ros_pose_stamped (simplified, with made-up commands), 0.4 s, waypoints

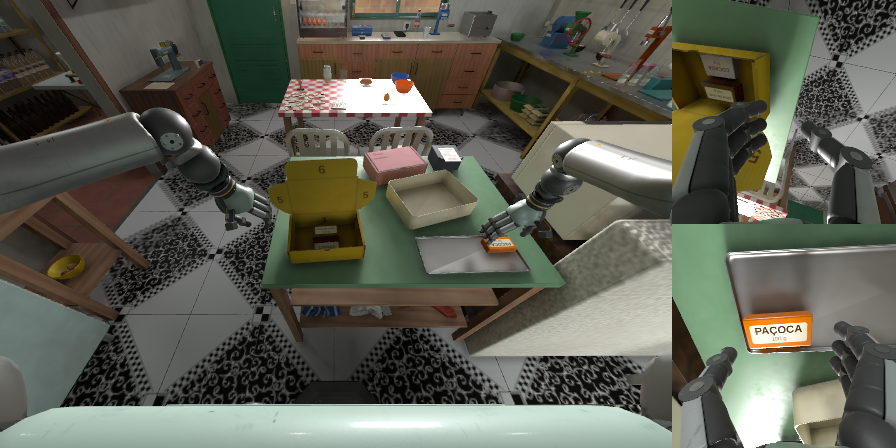R 598 -567 75, 5 0 -100, -7 100 0, 112, tips 0 -66 145, 23 64 147, 0 64 147, -23 64 147. L 569 230 175, 20 -19 -96, -8 97 -21, 40, tips 0 30 145, 23 -28 147, 0 -28 147, -23 -27 147. Base. Head 0 49. Camera 134 -1 660, 66 0 -75, 0 -100 0
right_pose: {position: {x: 0.5981, y: -0.5667, z: 0.0748}, orientation: {x: -0.033, y: 0.999, z: 0.000, w: 0.026}}
right_gripper: {position: 0.1118}
right_thumb: {thumb_x: 0.0000, thumb_y: -0.0657, thumb_z: 0.1450}
right_index: {index_x: 0.0230, index_y: 0.0637, index_z: 0.1466}
right_middle: {middle_x: 0.0000, middle_y: 0.0638, middle_z: 0.1468}
right_ring: {ring_x: -0.0230, ring_y: 0.0638, ring_z: 0.1467}
left_pose: {position: {x: 0.5688, y: 0.2299, z: 0.1752}, orientation: {x: -0.049, y: 0.989, z: -0.102, w: 0.095}}
left_gripper: {position: 0.0398}
left_thumb: {thumb_x: 0.0000, thumb_y: 0.0295, thumb_z: 0.1449}
left_index: {index_x: 0.0230, index_y: -0.0279, index_z: 0.1466}
left_middle: {middle_x: 0.0000, middle_y: -0.0280, middle_z: 0.1467}
left_ring: {ring_x: -0.0230, ring_y: -0.0275, ring_z: 0.1466}
base: {forward: 0.0000, left: 0.0000, turn_left: 0.000}
head: {pan: -0.002, tilt: 0.850}

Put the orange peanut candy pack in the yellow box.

right_pose: {position: {x: 0.5986, y: -0.5777, z: 0.0732}, orientation: {x: -0.031, y: 0.999, z: -0.002, w: 0.026}}
right_gripper: {position: 0.1117}
right_thumb: {thumb_x: 0.0000, thumb_y: -0.0655, thumb_z: 0.1451}
right_index: {index_x: 0.0230, index_y: 0.0640, index_z: 0.1465}
right_middle: {middle_x: 0.0000, middle_y: 0.0642, middle_z: 0.1467}
right_ring: {ring_x: -0.0230, ring_y: 0.0641, ring_z: 0.1466}
left_pose: {position: {x: 0.5689, y: 0.2302, z: 0.1753}, orientation: {x: -0.049, y: 0.989, z: -0.103, w: 0.095}}
left_gripper: {position: 0.0405}
left_thumb: {thumb_x: 0.0000, thumb_y: 0.0300, thumb_z: 0.1448}
left_index: {index_x: 0.0230, index_y: -0.0280, index_z: 0.1466}
left_middle: {middle_x: 0.0000, middle_y: -0.0284, middle_z: 0.1467}
left_ring: {ring_x: -0.0230, ring_y: -0.0278, ring_z: 0.1466}
base: {forward: -0.0001, left: 0.0001, turn_left: 0.001}
head: {pan: 0.000, tilt: 0.849}
